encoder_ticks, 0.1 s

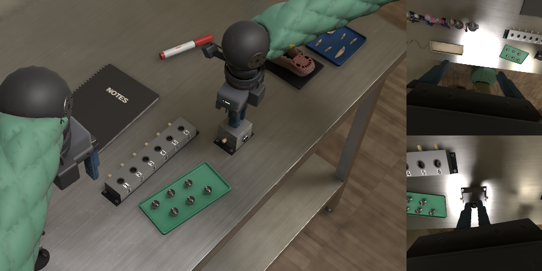R joints 111 39 -106 114 -77 81 -122, 685 -91 72, 0 0 -100, 26 -97 0, 15. L joints 127 61 -100 111 114 -104 51, 645 345 306, 0 0 -100, 0 -100 0, 110. Torso joints 481. Camera 152 577 1147, 41 -44 -80, -70 -72 4
3306,2488,840,3348,1171,2964,654,15,3493,2742,907,3310,3350,864,2633,110,481

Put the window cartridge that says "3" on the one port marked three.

3289,2492,862,3347,1164,2980,361,0,3493,2742,907,3311,3350,865,2633,110,482
